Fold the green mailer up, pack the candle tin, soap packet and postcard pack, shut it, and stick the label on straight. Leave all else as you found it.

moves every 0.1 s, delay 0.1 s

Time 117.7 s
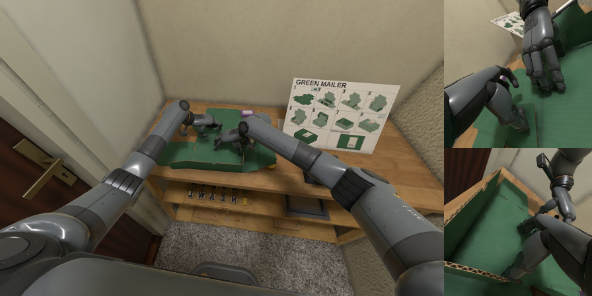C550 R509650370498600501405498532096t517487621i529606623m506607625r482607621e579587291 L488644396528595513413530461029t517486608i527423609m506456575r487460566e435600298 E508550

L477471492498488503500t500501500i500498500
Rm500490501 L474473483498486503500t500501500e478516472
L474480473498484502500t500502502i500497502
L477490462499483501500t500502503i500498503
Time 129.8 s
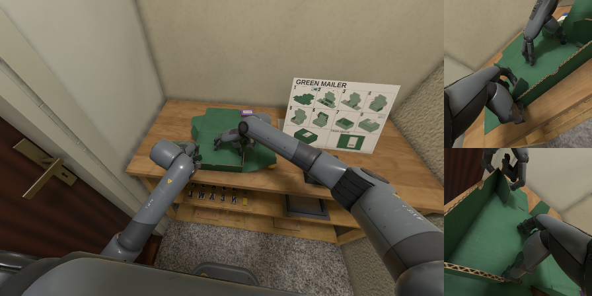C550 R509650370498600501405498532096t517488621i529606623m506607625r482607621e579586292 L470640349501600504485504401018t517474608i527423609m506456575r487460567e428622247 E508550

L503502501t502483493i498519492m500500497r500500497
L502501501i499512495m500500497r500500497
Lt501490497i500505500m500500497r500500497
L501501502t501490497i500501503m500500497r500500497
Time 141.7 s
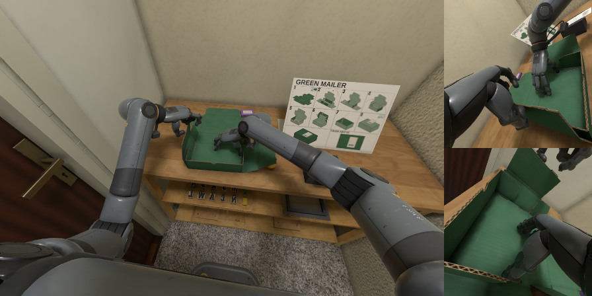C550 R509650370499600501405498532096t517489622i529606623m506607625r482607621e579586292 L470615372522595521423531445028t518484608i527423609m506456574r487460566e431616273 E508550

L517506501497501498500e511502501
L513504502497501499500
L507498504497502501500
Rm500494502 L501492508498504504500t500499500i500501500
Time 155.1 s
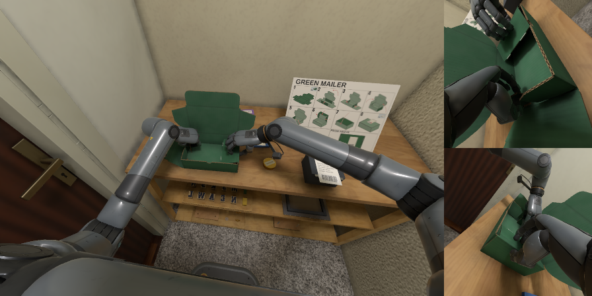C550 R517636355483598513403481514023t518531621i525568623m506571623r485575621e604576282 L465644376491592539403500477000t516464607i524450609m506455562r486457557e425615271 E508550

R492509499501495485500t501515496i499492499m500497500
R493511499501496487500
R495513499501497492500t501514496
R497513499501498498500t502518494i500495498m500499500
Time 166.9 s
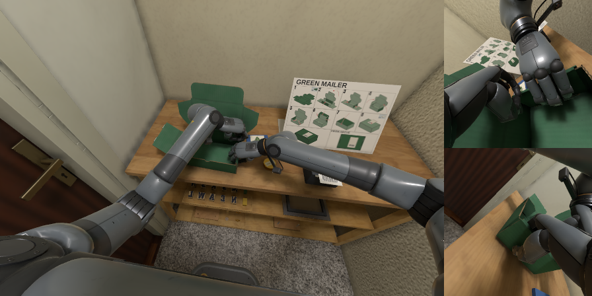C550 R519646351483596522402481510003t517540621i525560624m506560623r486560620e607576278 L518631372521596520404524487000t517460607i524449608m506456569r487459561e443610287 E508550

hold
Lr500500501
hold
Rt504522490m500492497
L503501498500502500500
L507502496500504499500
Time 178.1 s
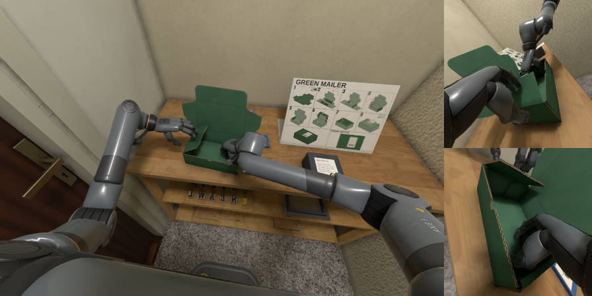C550 R510650357500600499449501586040t517518624i526575625m506575625r485575621e593589283 L464627368544590507411544488057t517489623i527417624m506413624r484415621e421610278 E508550

L508513499503512506500t502474495i499517498m500511499
L506512499503510510500t501485497i499512498m500509499r501509500
L509514499504509513500t500511501i501494500m500501500r500503500
R501511501 L511516498505509515500t501513502i501491502m500500501r500503500
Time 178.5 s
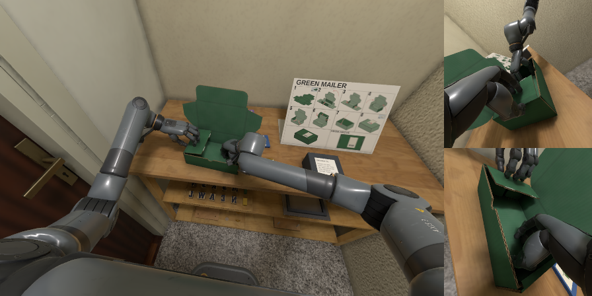C550 R511650357501600499449501586041t516518623i526575624m506575624r485575621e593589283 L466631367535594505406535506028t516473622i526431623m506424624r485422621e422608284 E508550

Rt504512499 L509519497507509516500t501513502i501490502
L502518498510508516500t501503501i500500501m500503501r500503500
L497522497510507514500t501491499i500504499m500501499r500506500
R499511501 L494525497509505510500t501489499i500505499m500501500
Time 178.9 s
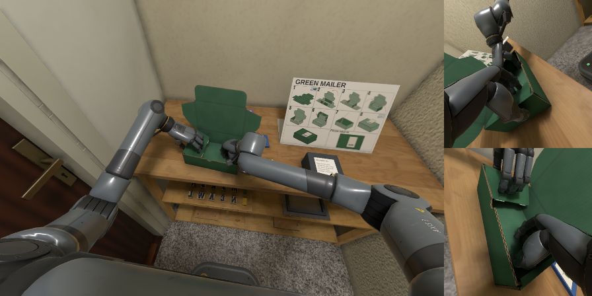C550 R510650357500600499449501586039t518519623i526575624m506575624r485575621e593589283 L468638365513598514403510521047t517487624i526423625m506424625r485425621e420607283 E508550

L494524499505502505500t500491499i500504500
L496520502502501502500i500504500m500501500r500502500
Rt502510500 L497513503500500500500t500495500i500505500m500502500r500502500
L497507503500500498500t500495499i500506499m500503499r500502500
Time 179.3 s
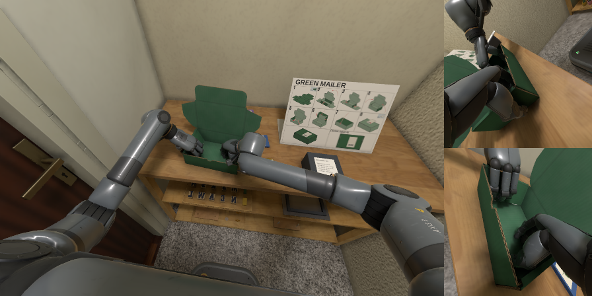C550 R510650357500600499449501586039t517519623i526575624m506575625r485575621e593589283 L466647364507598520403502525035t517478623i526427625m506425624r485429621e419608280 E508550

L496502503499500497500t500494499i500506499m500504500r500502500
L496500504499500497500t501493499i500506499m500504500r500503500
L496498504499500496500t501493499i500507499m500503500
L495497504499500495500t501492499i499508499m500503500r500502500
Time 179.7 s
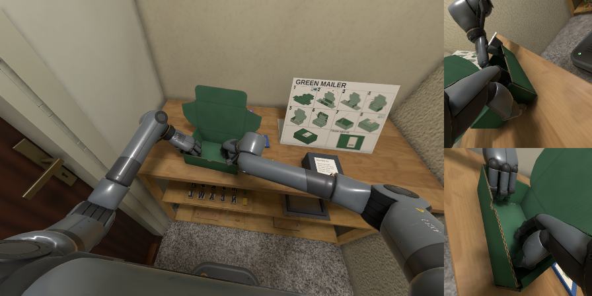C550 R510650357500600499449501586040t517519624i526575624m506575625r485575621e593589283 L465647365511598519403506525027t517473623i526430624m506430624r486432621e419609280 E508550

L495498503498500495500t501492498i499509498m500503499r500503500
L496498503498500495500t501490498i499511498m500504499r500504500
R501512501t502508498 L497498503498500495500t501489497m500504499r500504500
L497498503499500495500t501488497i499511497m500504499r500504499
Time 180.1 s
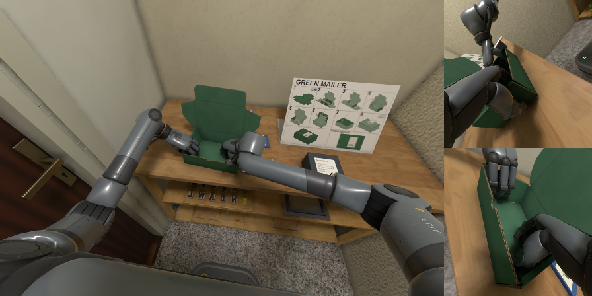C550 R510650357500600499449501586037t517521624i526575624m506575625r485575621e593589283 L463646365518597517404514525022t517471623i525432625m506432624r486434622e419608280 E508550

Rt501506499 L498499502499500496500t501486496i499512496m500504499r500505498
Rt501505499 L498500502t501485496m500505499
Lt501484496i499512497
Lt501483495i499513497
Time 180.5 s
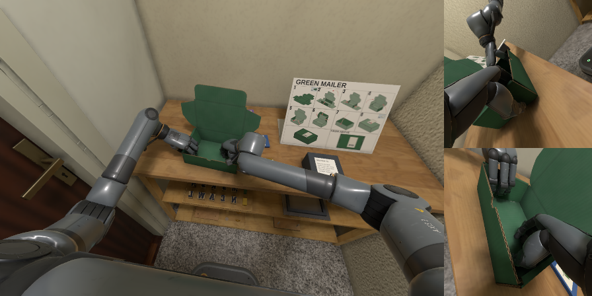C550 R510650357500600499449501586037t518521623i526574624m506575624r485575621e593589283 L463645365523596516405518525020t517470623i525433624m506433624r486435621e419608280 E508550

Rt500505500 Lt502482494i499514496m500506498
Rt500504500 Lt502481494i499515495m500507498
Ri500501501m500501500 Lt502480493i499516495r500505498
Rt500503500
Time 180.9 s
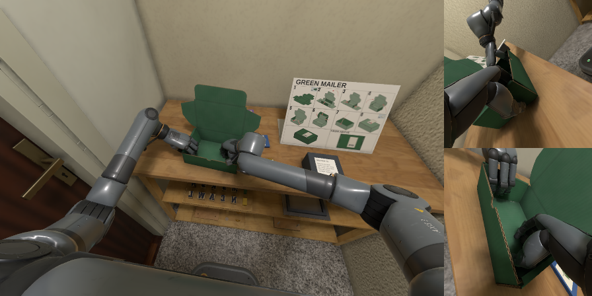C550 R510650357500600499449501586037t518521623i526574624m506575624r485575621e593589283 L463645365523596516405518525019t517470623i525434625m506434624r486435621e419608280 E508550

Lt502478492i499515495m500507498
Rt500503500i500502500 Lt502477492i499515495
Lt503476492i499515495m500506498
Rt500502500 Lt503475491i499515495m500506498r500504499
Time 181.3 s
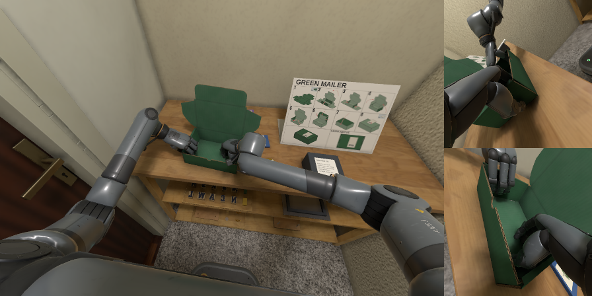C550 R510650357499600499449500586038t517520623i526574625m506575624r485575621e593589282 L463645365523596516405518524014t517468623i525437624m506437624r486437620e419608280 E508550

Ri500502500 Lt503474490i499515495m500506498
Ri500503500 Lt503474490i499515495m500507498
Rt500502500 L503500501t503473489i499515494r500504499
Rt500501501 Lt504472488i499515494m500506498
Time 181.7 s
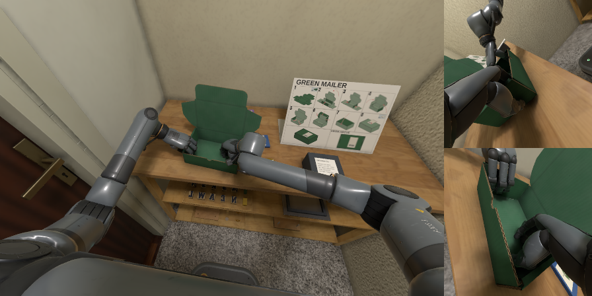C550 R510650357500600499449500586039t517520623i526574624m506575624r485575621e593589282 L462645365522596516405518524006t517465622i525442623m506441623r486439620e419608280 E508550

R503512499i500503501 L504500501t504472488m500505499r500503499
Lt505471487i499514495
L504499501499501497500t505470486i499514494m500506498r500503499
Ri500501500 L504498501499501494500
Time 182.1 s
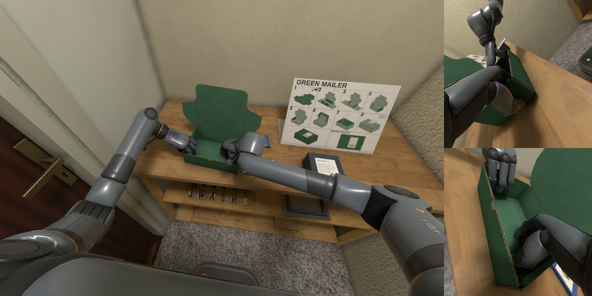C550 R510650357500600499449500586039t516520624i526576625m506575624r485575621e593589282 L463645365523596516405518524004t516464623i524444623m506442623r486441619e419608280 E508550

Rt501500500 L503497501498501494500
L503497501498502494500
Lr500504499
hold
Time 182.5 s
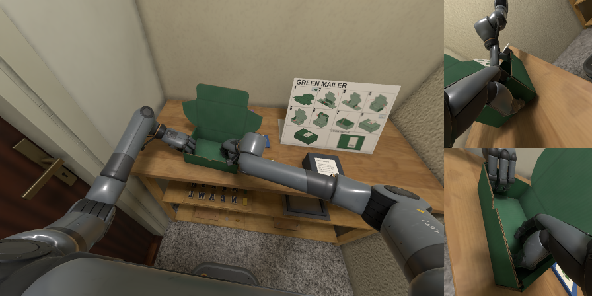C550 R510650357499600500449500586040t517519624i526575625m506575624r485575621e593589282 L462644365530594514407526526004t516464623i524444623m506442623r486440620e420608281 E508550

hold
R503513499t501500500
L503499501
Ri500501500
R503513499
Rt501500501i500501501
Rr500499500
R503510499501499499500t501505500i500498500m500499500 L504499501
R503506498501497499500t501512498i500494499m500496499r500497500
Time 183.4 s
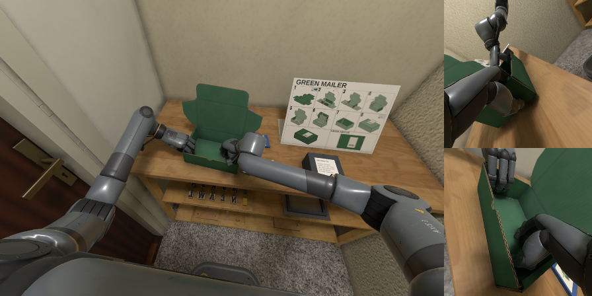C550 R510650357499600500449499586040t517519624i526574625m506575624r485575621e593589282 L462644365530594514407526526004t516464623i524443623m506442623r486440620e420607281 E508550

R503498498503494500500t501521496i499489498m500494499
R502489499504491500500t502528492i499485496m500492498r500496500
R501480499505490500500t503525491i499485496m500490498
R500476499506490500500t501512496i499492498m500493499r500495500 Lt505472486m500508496r500505498
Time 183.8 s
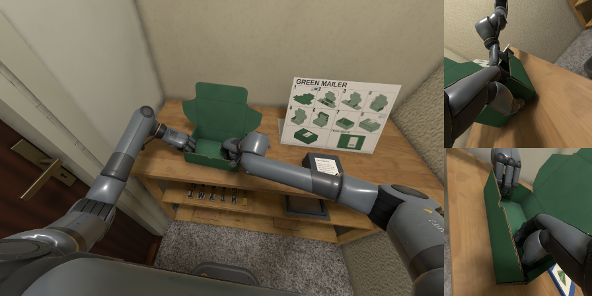C550 R510646356499600504441496580005t518543618i525561622m506568623r485571621e595588281 L463644365530594513407526526004t516462622i524442623m506441624r486440620e419607280 E508550

R500476499506489500500t500498502i500499501
R500476500505489500500t498481507i500505503m500501502r500496500e511480504
R500478502505490500500t499486505i500506502m500503502r500497500
R498479505505490500500t499490504i500504502m500502502
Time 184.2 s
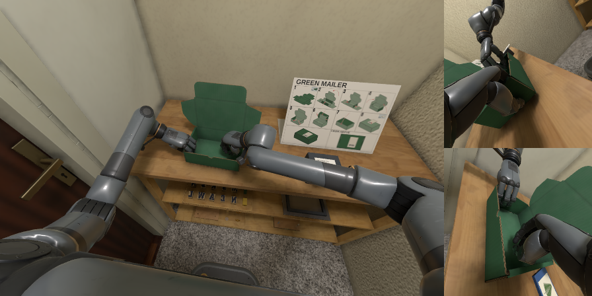C550 R510636357498599512429490569008t518538621i525561623m506563623r486566621e600581282 L463644365531594513407527526004t517462622i525442624m506442623r486441620e420607281 E508550

R497478507505489500500m500501501r500496500
R497479508505489500500t500507498i500496499m500498499r500495500
R495480509505489500500t500501500i500498500m500498500r500498500
R492482510504490500500t500502501i500496500m500496500r500496500
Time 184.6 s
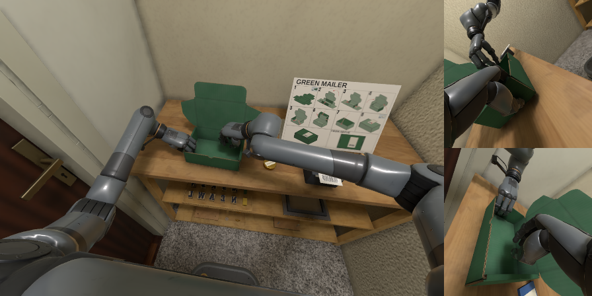C550 R509627360495598519419485556011t517536622i525562624m506564624r486561621e602573284 L463644365531594513407527526004t517462622i525442624m506442623r486441620e420607281 E508550

R482486513502491501500m500496501
R472492516500492501500t500502500i500496500m500495500r500496500
R461497520498492500500i500499500m500499500
R455500523496492500500t501509497i500495499m500498499r500496500 Lt505473487
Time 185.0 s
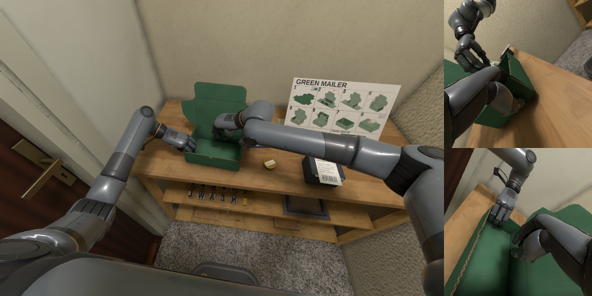C550 R499622366491598520412483544006t517536623i525559624m506559625r486558621e596567291 L463644365531594513407526526004t517462622i525442624m506442623r486441620e419607281 E508550

R452501523495493501500t500501500i500498500m500498500r500498500
R453502522496494501500t500501501i500496500m500495500r500495500
R457505520497494500500t499499502i500497501
R465509516497495500500t500502501i500496500m500495500
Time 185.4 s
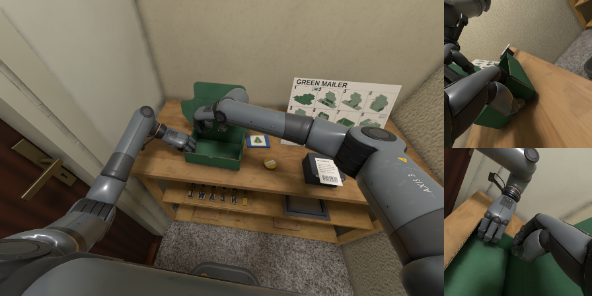C550 R479623376489599512408485535000t517539623i524555624m506556625r487553621e574565301 L463644365531594513407526526004t517462622i525442624m506442623r486441620e420607281 E508550

R477511510498497500500t500504499m500499500
R488510506499499500500t502516494i499491496m500495498
R496506503t503527487i499484493m500492496
R500502500t504529486i499483492m500491496
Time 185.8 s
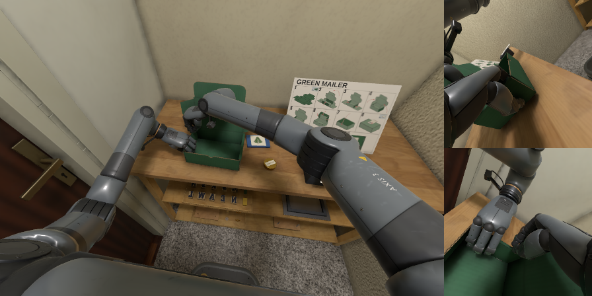C550 R470627380488599509406486532000t517543623i524552624m506552624r487551621e555567303 L463644365531594513407527526004t517462622i525442624m506442623r486441620e420607281 E508550

Rt503519491i499488495m500495498
Rt502510495i499492497m500497499
Rt501502499i500497499m500499500
Rt501498500i500499500m500501500
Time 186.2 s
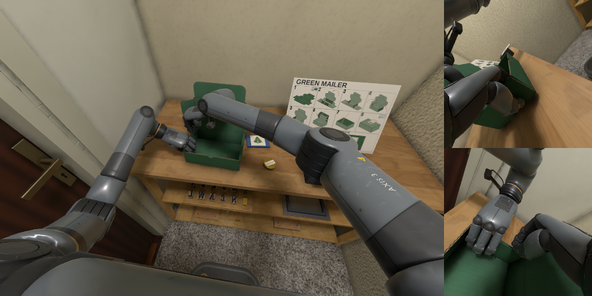C550 R470627380488599509406486532000t516544622i524553625m506552624r487551621e554567303 L463644365531594513407527526004t517462622i525442624m506442623r486441620e420607281 E508550

hold
R501500499
hold
R500500499
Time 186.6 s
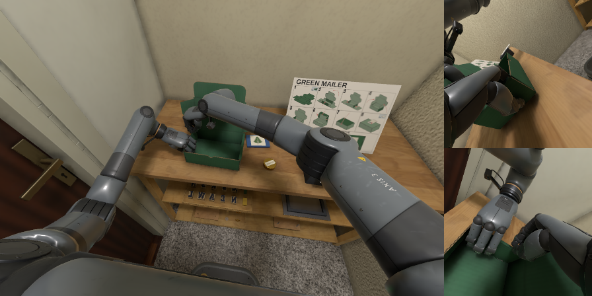C550 R470627380488599509406486532000t516542622i524553625m506552624r487551621e555567303 L463644365531594513407527526004t517462622i525442624m506442623r486441620e420607281 E508550

Rm500499500
hold
R499501501500498500500 Lt503477490i499513495r500504499
R498503501500496500500 Lt503479491i500512495m500507496r499503499
R497506501500495500500 Lt503481492i500511496r499503499
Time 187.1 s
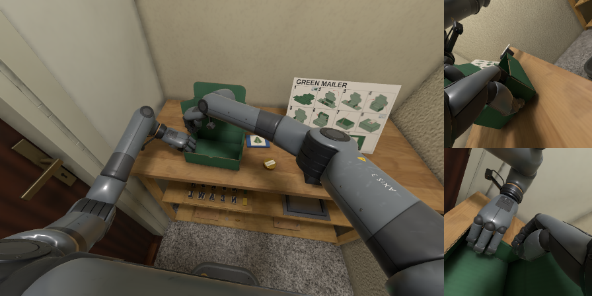C550 R470628380488599509406486531000t516541622i524553625m506552624r487551621e554567303 L463644365531594513407527526004t517462622i525442624m506442623r486441620e420607281 E508550

R497510501500496500500t500502500 Lt503482493i500511496m500506497r499503499
R498514500500497500500 Lt502483493i500510496r499503499
R499515500 Lr499503499
R501515500t501503499i500498499
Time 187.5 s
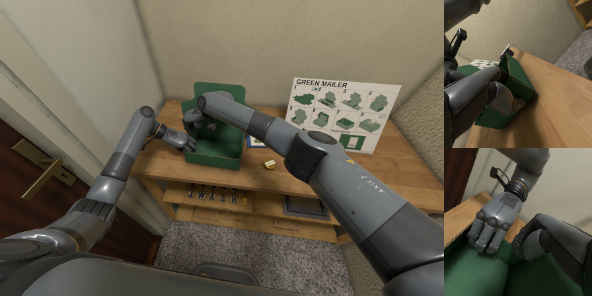C550 R469631380487599508404485525000t516541623i524553625m506551623r487551621e548569302 L463644365531594513407526526004t517463622i525442624m506442623r486441620e420607281 E508550

R503518500t501506498i500497499m500500501r500496500 Lt502480493i500511496m500507497r499503499
R503519500 L500498501500500499500
Rt502507499i500497499
Lt502489496i500506498m500503498r500501500
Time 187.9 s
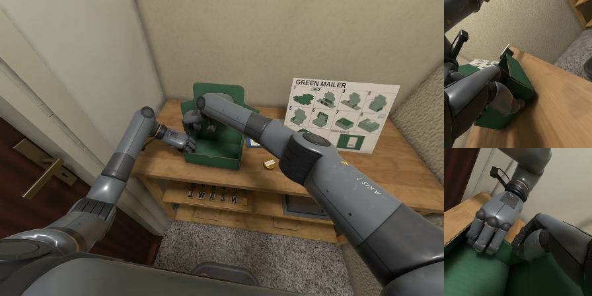C550 R467632381486599509404484524000t516541623i524552625m506550622r487549621e545569302 L463645365531594514407526526004t516463623i524442624m506442623r486442620e420608282 E508550

Lt500500499i500500499m500500499r500499500
Lt500501500i500499500m500499500
Lt500501499i500498500m500498500r500498500
Lm500498500r500498500
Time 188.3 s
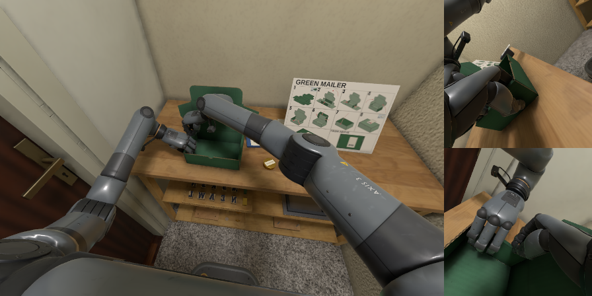C550 R468632381486599509404484524000t516542624i524552625m506551622r487548621e545570302 L463644365531594514407527526008t516466623i525441624m506441623r486441620e420608282 E508550

Li500499500
hold
hold
Lt500499500i500501500m500501500
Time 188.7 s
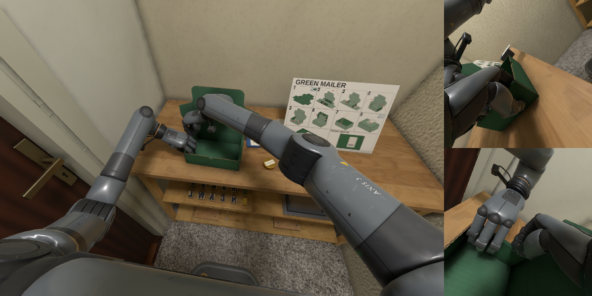C550 R468632381486599509404484524000t516541624i524552625m506551622r487548621e545570302 L463643365531594514407527526010t516467622i525440624m506440623r486439620e419608282 E508550

hold
hold
hold
hold
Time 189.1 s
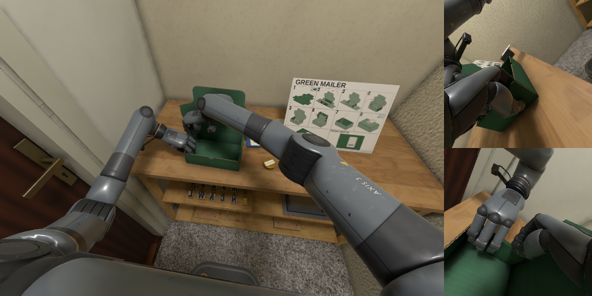C550 R468632382486599510404484524000t516541624i524552625m506551622r487548621e545570302 L463643365531594514407527526009t516466623i525440624m506440623r486439620e419608282 E508550

L499504504
hold
L499503504
hold
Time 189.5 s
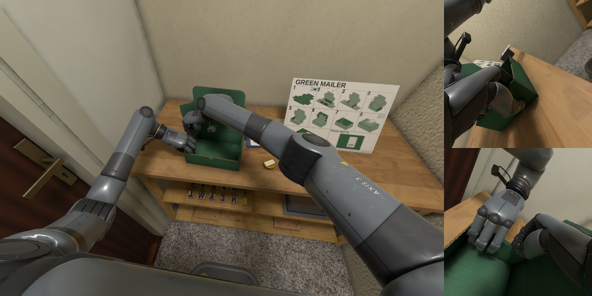C550 R468632382486599510404484524000t516541624i524552625m506551622r487548621e545570302 L463644366531594514407527526009t516466623i525440624m506440623r486439620e419608282 E508550

hold
R502507501 L499503503t501500501i500498501m500501501r500501501
R502499501 Lt500498501m500502501r500503501
R504488500499503499500t501506498r500504500e519492506 Lt501497499i500502499m500499500r500504501
R508478498499506499500t501507497i500495498m500499500 Lt502484494i499510496m500503498
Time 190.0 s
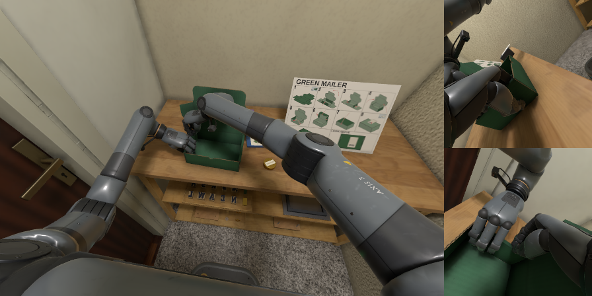C550 R469631380487599508404486525000t516542624i524552625m506551624r487548621e547569301 L463644365531594513407527526009t517465623i525439625m506441624r486440621e420607281 E508550

R514478492499510499500t501503499i500498499m500501500r500505500 Lt503474488i499515494m500506496r500505498
R518487488498513499500t501499499i500500499m500502500r500504500 Lt503474488i499514494m500507497r501507497
R520495487497515499500t501491500i501509500m500508500r499508500 Lt504475488i499515494m500507497
R520499487497516500500t501496500i500503500m500503500r500503500 L500500501t504474488i499517494m500508497
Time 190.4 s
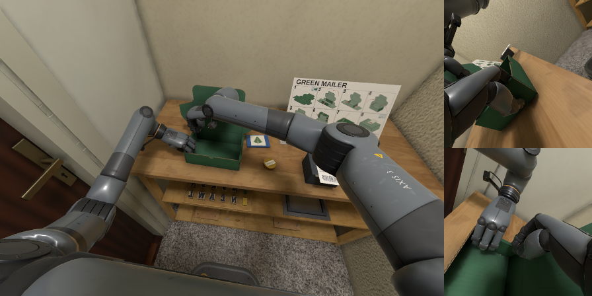C550 R475625377491599508409489541000t516541623i524553624m506553624r487554621e562564304 L463644365531594513407527526004t517462622i525441623m506441623r486442621e420607281 E508550

R517500487496516500500t500492501i501507501m500507501r499507500e528494496 L496500501500499500500
R512500487496515499500t500496500i500503500m500504500r500504500e518496497 L491500500t503476489i499516494m500507497
R506502489497515498500t500491500i501508500m500509500r499509500e510501497 L486500499500498500500t503478490i499514494
R502506491497515499500t500498500i500502500m500502500r500502500e505506497 L482500500t503480492i499512495m500505498r500505498
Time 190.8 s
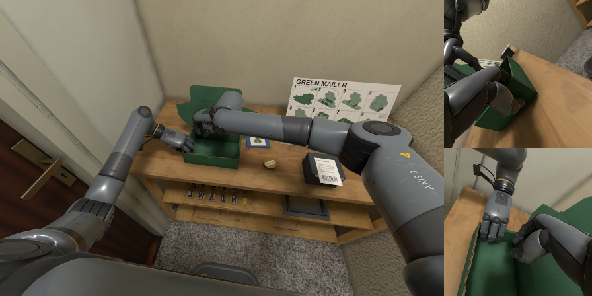C550 R482625371495600506421492561011t517533623i525561625m506561624r486561621e574562302 L460644365531594514407527525004t517462622i525442624m506442623r486443621e419607281 E508550

R505509492497515499500t500494500i501506500m500505500r500505500 L484500500500498499500t502482493i499511496m500504499
R510512493497516499500t500497500i500503500m500502500r500502500 L489500500t502485494i499510496r500504498
R514512493497516499500t500492500i501507500m500507500r499507500 L495500500t501487495i499508497m500503499
R516511492497514499500t500498500i500502500m500502500r500502500 Lt501491497i500506498m500502499r500503499
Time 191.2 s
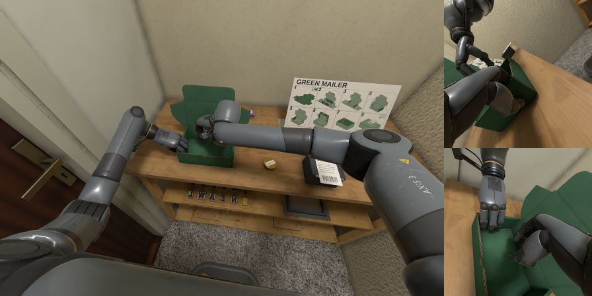C550 R486629368498600503438496578022t517527623i525567625m506566624r486566621e577566300 L454644365531594514407527522005t517463622i525441624m506442624r487443621e417607280 E508550

R513508494498510499500t500495500i500504500m500505500r500505500 Lt500497499i500502499m500501499r500501500
R509507496498507499500i500503500 Lt500501500i500499500m500499500r500499500
R505511498499504499500 Lt500501500i500498500m500498500r500498500
R501518499 Li500499500m500499500
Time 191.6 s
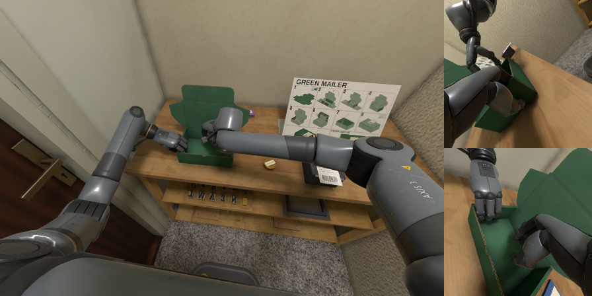C550 R491632366499600500450500586033t517522623i526571625m506572624r485572621e580569298 L454644365531594514407527523008t517465622i525440624m506441624r486442621e417606280 E508550

R500528500 L500499499t500501500i500499500m500498500r500498500
R500535500e492515497 L500497500t500503500i500498500m500497500r500497500
R499533500e492513497 L500488500t500509500i501492500m500493500r499491500
R500526500 L500477500t500505500i500496500m500497500r500495500
